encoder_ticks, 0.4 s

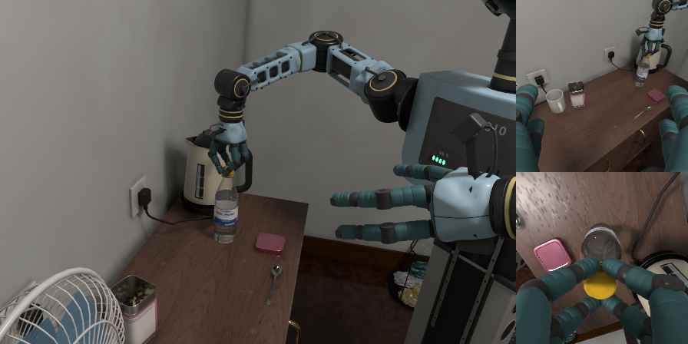R joints 49 108 -60 114 -83 76 -104, 332 -492 217, 0 0 -100, 37 -93 0, 1, tips 20 -9 129, 19 8 129, -19 6 129, -19 -7 129. L joints 49 45 -23 108 -70 72 -123, 480 90 450, 15 -92 -35, -99 -17 1, 112, tips 19 66 131, 19 -66 131, -19 -66 131, -19 66 131. Torso joints 767. Camera 864 367 679, -54 -73 -42, -82 56 8
2604,3279,1363,3340,1103,2915,865,1,20,-9,129,19,8,129,-19,6,129,-19,-7,129,2608,2561,1787,3277,1254,2865,653,112,19,66,131,19,-66,131,-19,-66,131,-19,66,131,767

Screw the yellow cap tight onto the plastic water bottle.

2578,3283,1377,3340,1111,2899,1538,0,19,4,123,19,-15,116,-19,-16,116,-18,15,116,2612,2559,1785,3274,1253,2866,655,112,19,66,131,19,-66,131,-19,-66,131,-19,66,131,765
